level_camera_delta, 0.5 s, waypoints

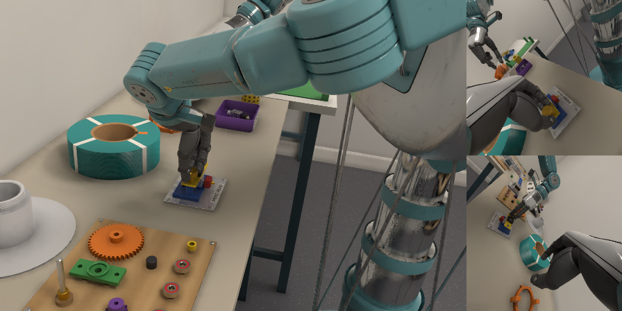R -18 289 925, -32 95 -2, -61 -23 -76, 23, tips 15 20 125, 16 73 126, 6 44 74. L -39 384 666, 0 100 -1, -36 -1 -93, 22, tips 15 -27 125, 21 -64 125, 4 -64 125. Base. Camera 450, 4 46 88, 100 -9 0

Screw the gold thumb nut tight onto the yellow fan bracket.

R500500500500500500499t501500500i500500500m500500500 L502500501501411501503t500501500i500498500m500497500 B500500500
